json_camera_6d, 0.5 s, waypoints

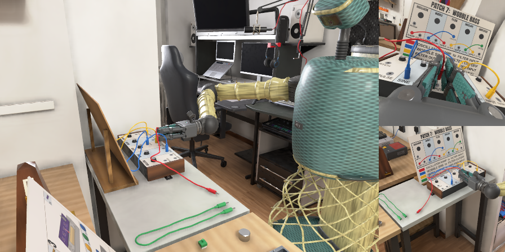R -113 32 1097, -87 16 -47, -49 -27 83, 10. Base. Camera 471, -1 -95 -31
{"arm": {"position": [-0.113, 0.032, 1.097], "rotation": [-0.009, -0.949, -0.316, -0.494, -0.271, 0.826], "gripper": 0.010}, "base": [0.000, 0.000, 0.000]}

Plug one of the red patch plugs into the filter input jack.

{"arm": {"position": [-0.112, 0.041, 1.100], "rotation": [-0.009, -0.949, -0.316, -0.493, -0.271, 0.827], "gripper": 0.000}, "base": [0.000, 0.000, 0.000]}
